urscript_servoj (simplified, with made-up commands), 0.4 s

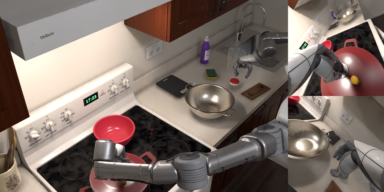R joints 74 101 -73 121 -97 49 -145, 511 -351 204, 0 0 -100, 98 17 0, 40, tips 14 23 134, 25 79 135, 7 79 135, -11 44 71. L joints 64 96 -89 65 -27 69 86, 543 607 175, 1 0 -100, -53 85 0, 31, tips 14 -24 134, 26 -72 135, 7 -71 134, -11 -46 60. Torso joints 790. Base. Camera -188 1194 1248, 56 -57 -60, -72 -69 -1
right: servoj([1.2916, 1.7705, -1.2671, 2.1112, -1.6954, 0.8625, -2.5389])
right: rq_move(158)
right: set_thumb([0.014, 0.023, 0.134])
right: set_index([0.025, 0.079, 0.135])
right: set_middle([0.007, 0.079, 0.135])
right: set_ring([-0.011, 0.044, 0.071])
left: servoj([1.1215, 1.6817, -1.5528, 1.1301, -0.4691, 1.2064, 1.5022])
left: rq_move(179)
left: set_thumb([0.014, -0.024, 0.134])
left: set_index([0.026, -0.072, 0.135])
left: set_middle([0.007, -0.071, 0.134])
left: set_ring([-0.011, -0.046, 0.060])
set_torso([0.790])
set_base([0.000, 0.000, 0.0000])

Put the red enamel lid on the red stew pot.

right: servoj([1.2937, 1.7711, -1.2657, 2.1113, -1.6929, 0.8650, -2.5399])
right: rq_move(157)
left: servoj([1.1228, 1.6817, -1.5523, 1.1320, -0.4734, 1.2115, 1.5084])
left: rq_move(216)
left: set_thumb([0.018, -0.060, 0.122])
left: set_index([0.023, -0.055, 0.130])
left: set_middle([0.006, -0.055, 0.128])
set_base([0.000, 0.000, -0.0002])
